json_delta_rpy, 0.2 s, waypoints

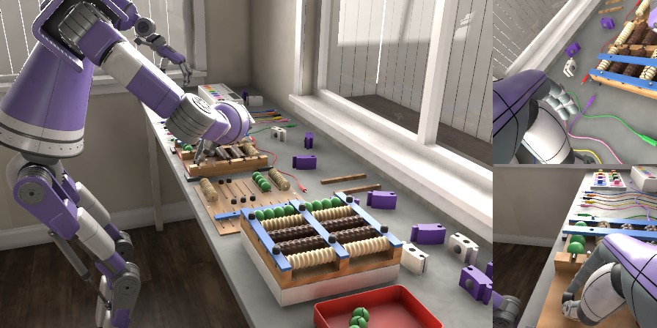R 340 -4 28, -54 7 -84, 13 99 0, 3, tips 15 33 124, 17 57 125, 7 44 69, -10 41 61. L 350 358 196, 0 0 -100, -86 51 0, 61, tips 15 -9 124, 21 -85 125, 4 -85 125, -12 -85 122. Base. Camera 31 -1388 611, 30 87 -39, 95 -33 -1

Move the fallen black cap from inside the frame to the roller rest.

{"right": {"position": {"x": 1.3, "y": -2.5, "z": 26.0}, "rotation": {"roll": 0.1, "pitch": 0.0, "yaw": 0.0}, "grip": 0.00, "thumb": {"thumb_x": 2.0, "thumb_y": 13.0, "thumb_z": -4.0}, "index": {"index_x": 1.0, "index_y": -11.0, "index_z": -4.0}, "middle": {"middle_x": 0.0, "middle_y": 0.0, "middle_z": -3.0}, "ring": {"ring_x": 0.0, "ring_y": 0.0, "ring_z": -3.0}}, "left": {"position": {"x": 0.0, "y": -0.1, "z": 0.3}, "thumb": {"thumb_x": 0.1, "thumb_y": 0.5, "thumb_z": 0.0}, "index": {"index_x": 0.1, "index_y": -0.4, "index_z": 0.2}, "middle": {"middle_x": -0.1, "middle_y": -0.6, "middle_z": -0.6}, "ring": {"ring_x": -0.1, "ring_y": 0.6, "ring_z": 0.6}}}
